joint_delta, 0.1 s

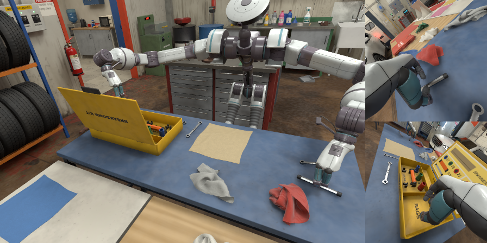R joints 82 74 -33 81 106 -84 -51, 694 -596 160, -1 0 -100, 59 81 0, 36, tips 22 30 153, 30 86 155, 6 87 155. L joints 105 66 -78 86 80 -50 5, 836 463 27, 0 0 -100, -96 28 0, 14, tips 24 -34 133, 26 -83 135, 9 -54 93. Torso joints 385. Base. Camera 1564 294 668, -76 -41 -51, -44 89 -7

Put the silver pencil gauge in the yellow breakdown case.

R500500500500500500500499t500500500i500500500m500500500 L489496499495491511507501t500501500i500500500m500499500 B500500500
